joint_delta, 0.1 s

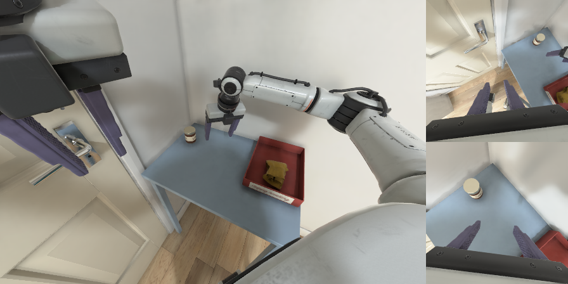R joints 84 49 -79 95 74 -85 55, 566 -260 114, 29 0 -96, -15 -99 -4, 95. L joints 133 19 -84 108 118 -102 110, 341 54 350, 29 10 -95, 34 -94 0, 40. Torso joints 304. Base. Head -25 42. Camera 146 -35 500, 67 -31 -67, -42 -91 0

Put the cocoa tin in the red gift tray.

R497420498403472540420500 L500500500500500500500500 B500500500
